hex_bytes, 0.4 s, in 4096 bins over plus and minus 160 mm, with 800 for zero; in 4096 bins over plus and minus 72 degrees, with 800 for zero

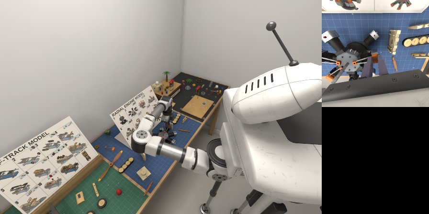R 19 859 802, 2 100 0, 40 -1 92, 15. Base. Camera 965, -2 65 76, 100 3 0

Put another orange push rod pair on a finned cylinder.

800800800800800800BA2800800800
